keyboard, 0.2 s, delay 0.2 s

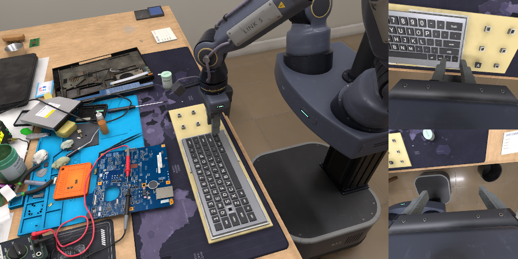R -6 291 967, 0 100 0, -26 0 97, 110. L 22 532 571, 0 100 0, -25 0 97, 30. Base. Camera 596, -4 69 72, 100 6 0

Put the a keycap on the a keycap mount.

L> d1 f7 w21
